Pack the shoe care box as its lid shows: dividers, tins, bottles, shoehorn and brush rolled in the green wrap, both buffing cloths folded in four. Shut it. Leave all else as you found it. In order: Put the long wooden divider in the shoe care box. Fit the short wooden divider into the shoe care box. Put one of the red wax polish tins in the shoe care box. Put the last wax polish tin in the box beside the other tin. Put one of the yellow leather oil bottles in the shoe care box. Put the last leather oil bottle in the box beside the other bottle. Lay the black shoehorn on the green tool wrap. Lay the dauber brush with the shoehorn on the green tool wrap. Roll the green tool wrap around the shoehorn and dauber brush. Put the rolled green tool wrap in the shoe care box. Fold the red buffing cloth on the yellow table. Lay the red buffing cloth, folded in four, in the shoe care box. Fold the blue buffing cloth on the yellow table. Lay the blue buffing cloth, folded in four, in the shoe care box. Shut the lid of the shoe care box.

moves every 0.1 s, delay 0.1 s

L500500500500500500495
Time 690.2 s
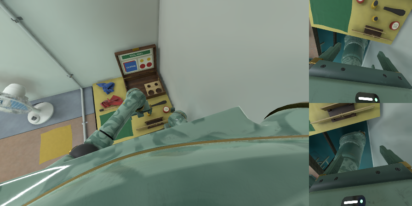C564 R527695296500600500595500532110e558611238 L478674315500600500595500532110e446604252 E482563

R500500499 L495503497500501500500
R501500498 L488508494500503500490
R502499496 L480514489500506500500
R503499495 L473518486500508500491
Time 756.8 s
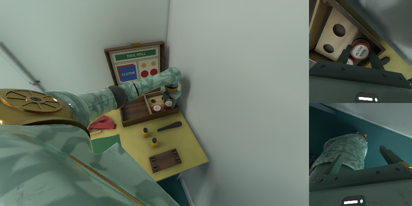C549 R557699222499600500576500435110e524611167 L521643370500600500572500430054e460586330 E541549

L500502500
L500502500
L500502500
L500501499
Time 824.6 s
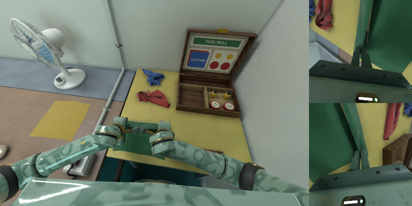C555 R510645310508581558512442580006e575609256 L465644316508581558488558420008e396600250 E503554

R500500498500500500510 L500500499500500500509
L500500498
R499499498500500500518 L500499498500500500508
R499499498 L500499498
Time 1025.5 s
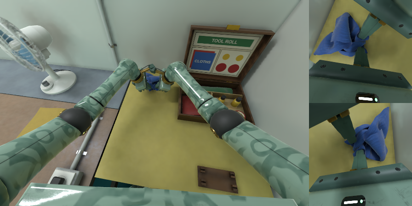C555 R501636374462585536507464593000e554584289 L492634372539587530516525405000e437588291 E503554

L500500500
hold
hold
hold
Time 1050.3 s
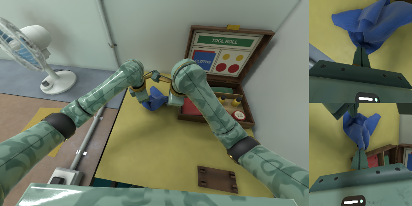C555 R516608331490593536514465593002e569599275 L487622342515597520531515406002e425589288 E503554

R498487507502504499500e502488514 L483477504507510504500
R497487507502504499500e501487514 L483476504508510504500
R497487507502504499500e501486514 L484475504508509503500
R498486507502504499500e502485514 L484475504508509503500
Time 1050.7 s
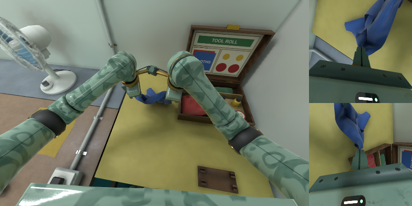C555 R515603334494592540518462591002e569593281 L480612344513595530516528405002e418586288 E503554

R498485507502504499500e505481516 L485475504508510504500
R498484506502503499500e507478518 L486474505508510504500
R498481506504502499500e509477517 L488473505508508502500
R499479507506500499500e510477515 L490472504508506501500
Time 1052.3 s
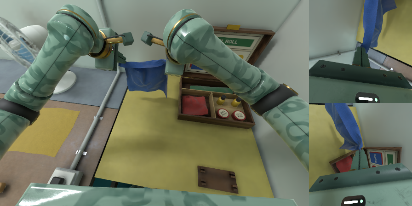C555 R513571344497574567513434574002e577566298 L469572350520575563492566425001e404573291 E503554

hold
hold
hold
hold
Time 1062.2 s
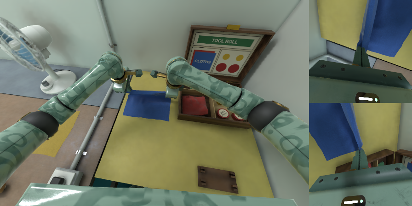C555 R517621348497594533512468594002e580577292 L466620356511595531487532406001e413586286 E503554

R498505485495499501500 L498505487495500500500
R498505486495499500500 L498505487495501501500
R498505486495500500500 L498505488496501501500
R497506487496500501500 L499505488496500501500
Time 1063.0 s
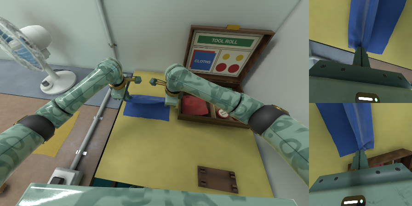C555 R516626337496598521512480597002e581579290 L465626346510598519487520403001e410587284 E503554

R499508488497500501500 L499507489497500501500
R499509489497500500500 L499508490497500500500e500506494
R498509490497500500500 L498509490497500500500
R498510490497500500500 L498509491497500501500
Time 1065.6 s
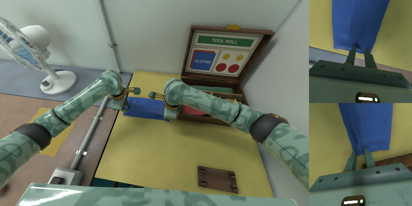C555 R515634324495599513512488599026e583584286 L463634335508599511486512402026e408590279 E503554

R500490498500500500504 L499490498500500500504
R500488498 L499488499
R500489498 L499489499
R500492499 L499493499
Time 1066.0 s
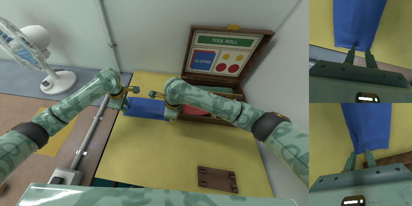C555 R515631323495599513512488599030e584583286 L463631335508599511486512402030e406589279 E503554

hold
hold
hold
R500498499500504501500 L502497503500505500500
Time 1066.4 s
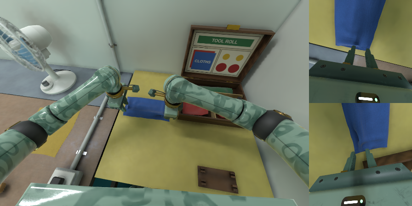C555 R515629323495599513512488599030e584582287 L462629335508599511486512402030e406588280 E503554

R501496499500508502500 L503495507499509500500
R502493499501512502500 L504493511498513500500
R502492498501514503500e503501498 L505491512498516500500
R501492498500515503500 L505490513498517500500
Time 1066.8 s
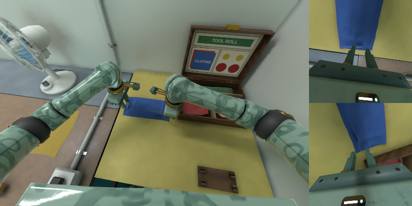C555 R515627323494599515525487596030e585581287 L464627338509599508472510405030e408587282 E503554

R501492498500516503503 L505491513498517501503
R502491499500516503500 L505491514498517501500
R502492498500515503500 L505491514499517501500
R502492498500515504500 L505491514499517500500
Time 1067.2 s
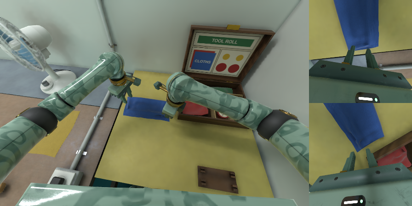C555 R516624322493598516547489587033e586580287 L466623344509600502448506415033e413583288 E503554

R502492498501516503500 L505491513498518500500
R502491498501516503500 L505490513498517501500
R502492498500515503500 L505491513499516501500
R501493499500512503500 L504493510499513500500
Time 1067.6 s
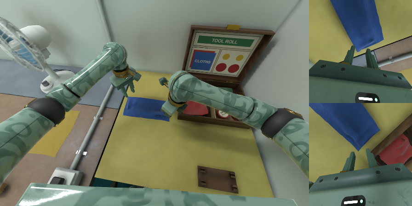C555 R517621321492598519567491574033e588579287 L468619350508600497428503431033e419579294 E503554

R501495499500508502500 L502495507499509500500
R501497499500504501500 L501496504500505500500
L500498501
hold
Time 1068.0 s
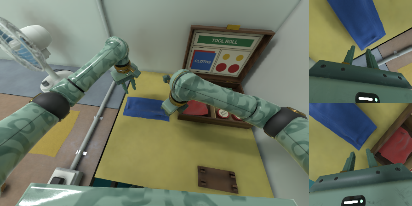C555 R517619321492598519574493567033e589578287 L469618353507600495420503440033e423576297 E503554

hold
R495501500500504500500 L504501499500503500500
R490502501501509501500 L508502499499508500500
R485503502501513501500 L511503498499512500500
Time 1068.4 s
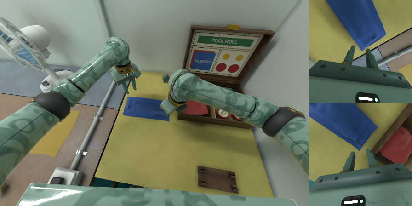C555 R516619321492598520577493564033e588578288 L470618352507600494418503442033e423576297 E503554

R483504501501515502500 L513503498499514501500e516503501
R482504501501516502500 L515504497499514501500
R482503501501516502500e479505503 L516504497499515500500
R481503502501517502500 L515504498499515500500
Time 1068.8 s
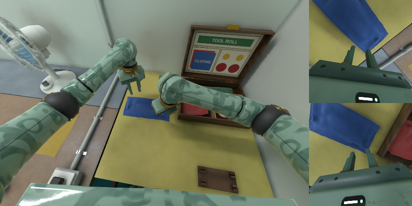C555 R509621322495597522589494545033e581579290 L475620352505599491408501460033e430577298 E503554

R481504501502517502500 L514504498499515500500
R481504501502516502500 L514504498499515500500
R482504502501516502503 L515504497499515500503
R482503501501516502500 L515504497499515500500
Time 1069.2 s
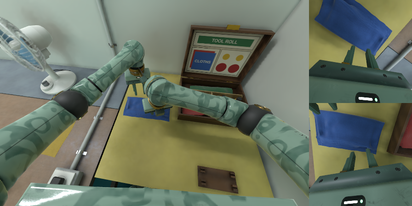C555 R500623323498597525598496521034e572581291 L482622351502599488402500482033e437576299 E503554

R482503501502516502500 L515504498500515500500
R482504501502516502500 L514504498500515500500
R483505501501516502500 L513504498499514500500
R486507501501512501500 L511506498499511500500
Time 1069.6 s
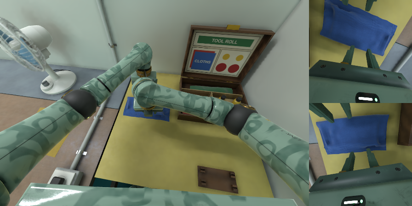C555 R493625324502596527600499497036e563581292 L488624350499599487400500504036e444575299 E503554

R490509501501507501500 L508509499500507500500
R494512500500503501500 L505513499
R497513500 L503514499
R499511501 L502511499
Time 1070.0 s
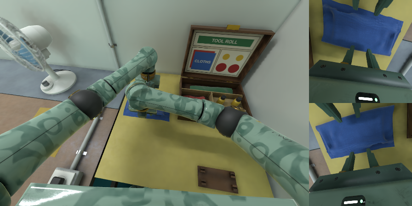C555 R489630324504596527599499487036e557582291 L491629350498599486401500513036e449575299 E503554

R499508501 L501507500
hold
L500501499
hold
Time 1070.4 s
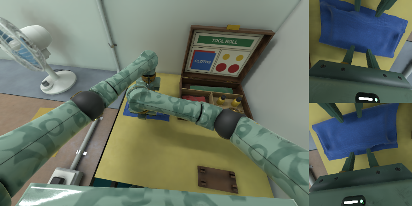C555 R489633325504596527599500487036e556584290 L491631350498599486401500513036e450576299 E503554

hold
R500502500 L500502501
R500505501 L499505503
R500506501 L500506502
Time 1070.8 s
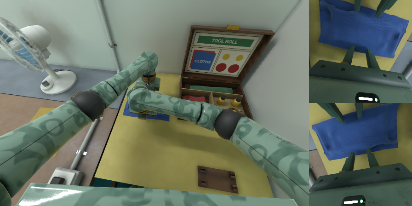C555 R489633325504596527599500487036e556584290 L491632350498599486401500513036e450576299 E503554

R500505500 L500505500
R500505499 L500504499
R500504499 L500504500
R500502500 L500503500500500500497
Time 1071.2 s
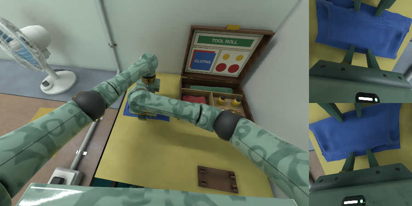C555 R489636325504596527599500487036e556585289 L491635351498599486401500513036e451576298 E503554

L500501500500500500496
L500499500500500500508
L500499499
hold
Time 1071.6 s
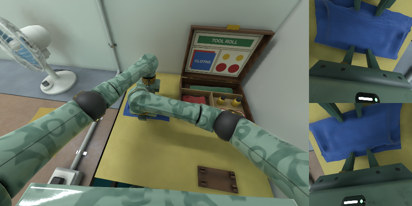C555 R489636325504596527599500487036e556585289 L491635351498599486401500513035e452576298 E503554

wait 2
R500500500 L500500500
R500502500 L500501500
R500503500 L500502499
R500503500 L500503499
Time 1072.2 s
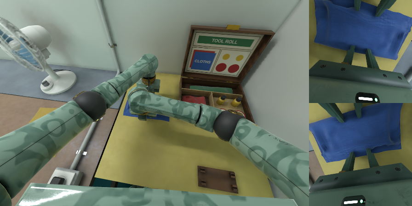C555 R489637325504596527599500487036e556585289 L491636351498599486401500513034e452576298 E503554

R500502500500500500497 L500503499
R500503500500500500496 L500502499
L499503499
R500503500500501500503
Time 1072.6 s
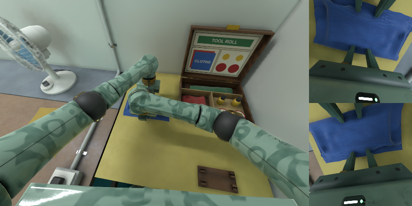C555 R489637326504596527599500488032e556585289 L491636351498599486401500513034e452576298 E503554

R500503500500501500497 L500503499500500501494
R500503500500500500500
hold
hold
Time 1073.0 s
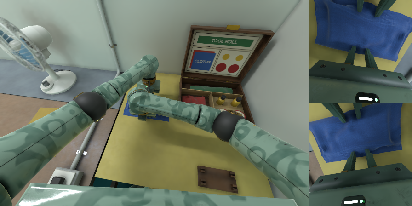C555 R489637326504596527599500487029e556585289 L491636351498599487401500513028e452576298 E503554

R501503500500500500494 L499502499499500500496
hold
L498503500
hold
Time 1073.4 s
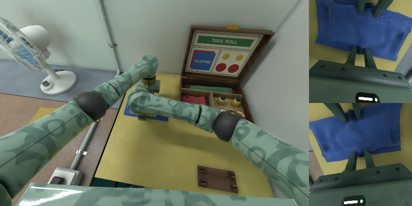C555 R489637326503596528599500487024e556585289 L491636351498599486401500513024e452576298 E503554

R501503500500500500495 L499503499500500501494
L499502499
hold
L499503500
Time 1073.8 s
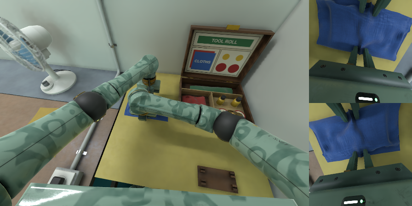C555 R489637326503596528599500488019e556585289 L491636351498599486401500513018e452576298 E503554

R500503500499501500494 L499503500500500500495
hold
R500503500500500500500 L498503499
hold
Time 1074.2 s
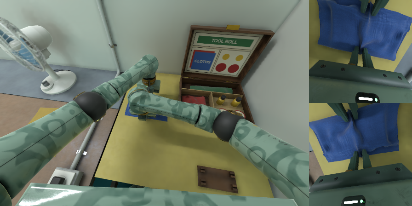C555 R489637326504596527599500487013e556585289 L492636351498599487401500513014e452576298 E503554

R501503500500500500497 L499503499499500501496
R501503500500500500506
L499503499500500500500
hold
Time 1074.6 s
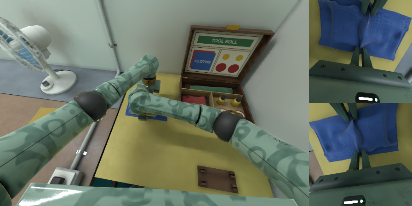C555 R489637326503596528599500487010e556585289 L492636351498599486401500513010e452576298 E503554

R500503500499500500504 L498502500500500500497
L499503500
R500503500500501500490 L499503499499500501504
hold
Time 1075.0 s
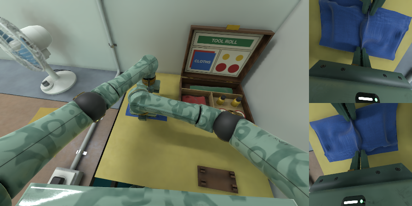C555 R489637326503596527599500488005e556585289 L491636351498599487401500513004e451576298 E503554

R501503500 L499503500500499500495
hold
hold
hold
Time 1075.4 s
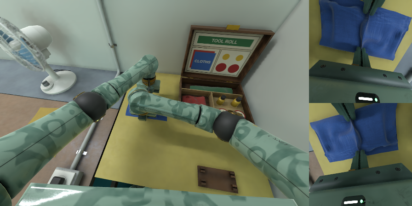C555 R489637326503596527599500487003e556585289 L491636351498599487401500513003e452576298 E503554

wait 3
L499502499
R501504500
hold
hold
R501499500 L499498500
R501494500 L499494500
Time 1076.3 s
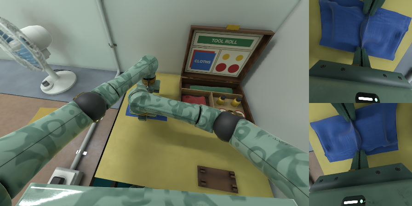C555 R489637326503596527599500487003e556585289 L491636351498599487401500513003e451577298 E503554

R500490501 L500490500
R500488500 L500489499
R500488499 L500489499
R500489500 L500489499
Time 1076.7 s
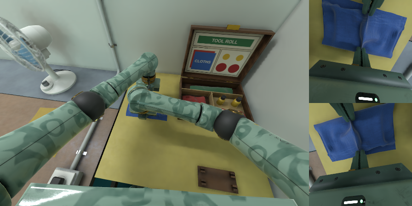C555 R489634326503596527599500487003e556584289 L491633351498599487401500512003e450576298 E503554

R500489500 L500489500
R500489499 L500490500
L500494499
R500498500
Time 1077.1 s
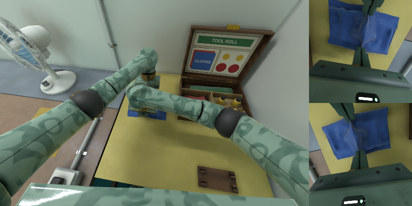C555 R489629325503596527599500487003e556583290 L491629350498599486401500512003e450575299 E503554

hold
hold
R500494499499498500500 L500495500499500500500
R500489499498497500500 L500489500498499500500
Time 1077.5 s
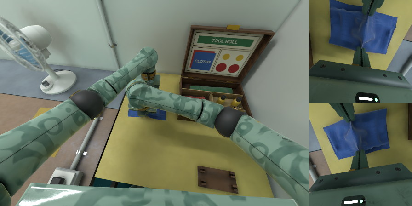C555 R489629325504596527599500487003e556582291 L491628350498599486401500513003e449575299 E503554

R501484500498497500500 L500485499497497500500
R501482500497497500500 L500483499497496501500
R501480500497496500500 L499481499497496501500
R502480500497495500500 L499480499496496500500
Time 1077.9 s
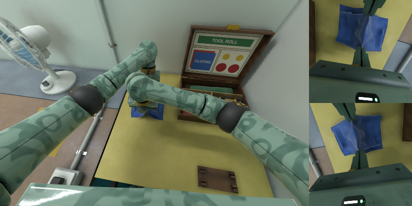C555 R489622326502597524600500492003e557579293 L491622350498598482400500508003e450572300 E503554

R504480500498493499500 L498481499497494498500
R505481500499491497500 L498481499499491497500
R506482500499489496500 L498482499500489497500
R506482500500488496500 L498482500500488496500
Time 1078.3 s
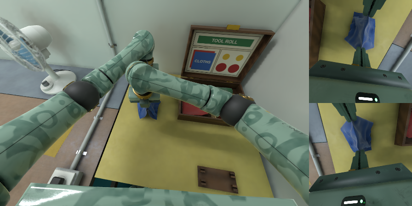C555 R491613326502598522600497504003e558574296 L490614350503598480400503498003e448569302 E503554

R508482502500488495500 L498483500500487496500
R509484502500488495500 L499483500500488496500
R509485503501488495500 L499485500500488495500
R509487504502488496500 L500487501501488495500
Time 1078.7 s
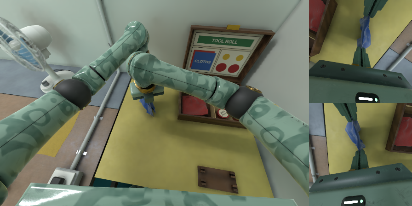C555 R494606327504597522597491521003e561569298 L490606350512598482402509480003e442568303 E503554

R509489505502488496500 L501489501502488496500
R510490506502488495500e505498501 L501491501502488496500
R510491506502489495500 L501492501502488495500
R510493507503489495500 L502493501502488495500
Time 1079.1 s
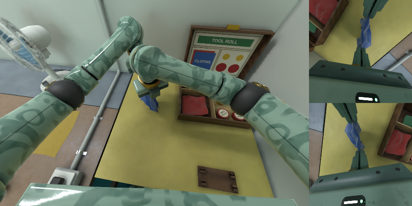C555 R498602329506596526591484538003e563566299 L490602351522597488408516463003e436569303 E503554

R510493507503488495500 L502493502503488496500
R511493507503488496500 L502493502503488496500
R511493507503488496500 L502493502503488496500
R510493507503488495500 L502493502503488496500
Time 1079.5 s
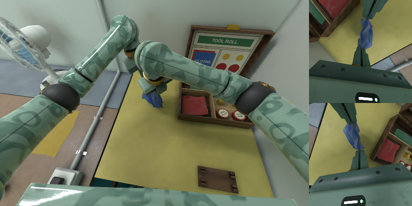C555 R503599332507595532582476552003e566566299 L491599352529596496418523448003e432571301 E503554

R510493507503488495500 L502493502503488495500
R511493508503488495500e507504497 L502493502502488495500
R511494507503488496500e507506496 L503494502502488496500
R510494508503488496500e507505497 L503494502503489496500
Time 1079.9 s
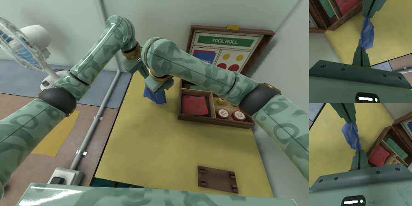C555 R507596336507593537569469565003e570567299 L491596353535593506430530435003e429574300 E503554

R511495508503488496500e508506497 L504494502504489496500
R511495509504489496500e508507495 L505495502504488496500
R511495510505489497500e509509494 L506496502504488497500
R512496511505488497500e510510493 L506496502505488497500
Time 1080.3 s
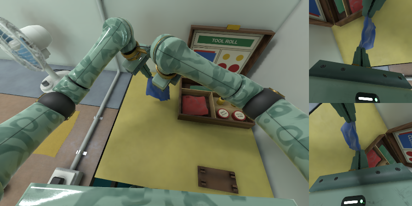C555 R512594340505590543556462574003e573569297 L493594354538591517444538426003e427576298 E503554

R512497511505488497500e510511493 L507498502505488498500
R512497511505488497500 L508498503505489498500e506509495
R512497511505488498500 L508498503505489498500
R512497512506488498500 L508497502506488497500
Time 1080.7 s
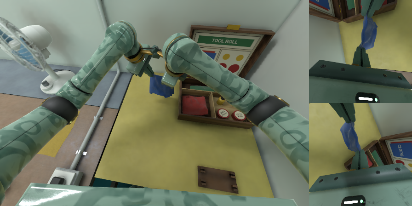C555 R517593345501587549540455580003e578573294 L496593356537588530458545421003e428579296 E503554

R511498512506489498500 L507497502506488498500
R511498511505489497500 L507498502505488498500
R512497511505488497500 L508498502505488498500
R512497511505488498500 L508498502505489498500
